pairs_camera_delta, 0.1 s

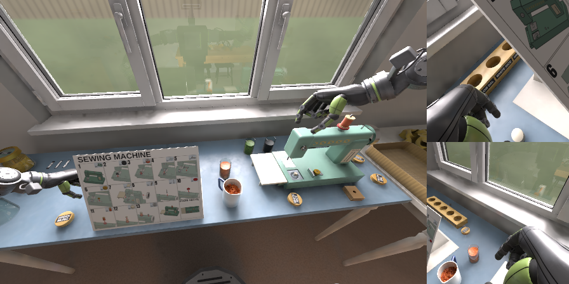R 272 -51 429, -45 79 41, -44 -60 66, 23, tips 15 21 124, 15 74 126, 6 43 74, -10 40 66, -21 39 60. L -531 199 615, 17 76 62, -34 64 -69, 24, tips 15 -20 124, 15 -74 125, 7 -43 74, -10 -40 66, -21 -39 59. Base. Camera 635, 0 -74 -68

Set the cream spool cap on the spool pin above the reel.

R: position x=+0 y=+0 z=+0 thumb thumb_x=+0 thumb_y=+0 thumb_z=+0 index index_x=+0 index_y=+0 index_z=+0 middle middle_x=+0 middle_y=+0 middle_z=+0 ring ring_x=+0 ring_y=+0 ring_z=+0 little little_x=+0 little_y=+0 little_z=+0 | L: position x=-1 y=+0 z=-1 rotation rx=-0.2 ry=+0.0 rz=+0.2 grip=-1 thumb thumb_x=-1 thumb_y=+0 thumb_z=+0 index index_x=+0 index_y=+0 index_z=+0 middle middle_x=+0 middle_y=+0 middle_z=-1 ring ring_x=+0 ring_y=+0 ring_z=+0 little little_x=+0 little_y=+0 little_z=+0 | base forward=+0 left=+0 turn_left=+0.0
